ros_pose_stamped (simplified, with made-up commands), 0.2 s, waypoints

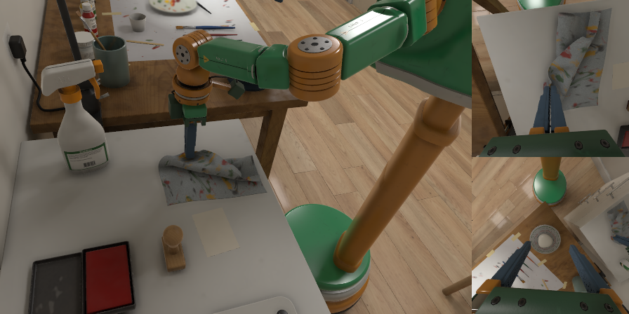R 328 37 1016, 0 0 -100, 0 100 0, 80. L 356 378 777, 1 1 -100, -69 72 0, 2. Camera 78 821 1291, 26 -66 -71, -88 -47 11
right_pose: {position: {x: 0.3281, y: 0.0370, z: 1.0163}, orientation: {x: 0.000, y: -1.000, z: 0.001, w: 0.001}}
right_gripper: {position: 0.0800}
left_pose: {position: {x: 0.3558, y: 0.3782, z: 0.7770}, orientation: {x: -0.374, y: 0.927, z: 0.005, w: 0.006}}
left_gripper: {position: 0.0015}

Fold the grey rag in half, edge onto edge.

right_pose: {position: {x: 0.3275, y: 0.0366, z: 1.0166}, orientation: {x: 0.000, y: -1.000, z: 0.001, w: 0.001}}
left_pose: {position: {x: 0.3502, y: 0.3956, z: 0.7943}, orientation: {x: -0.317, y: 0.948, z: 0.008, w: 0.003}}
left_gripper: {position: 0.0000}
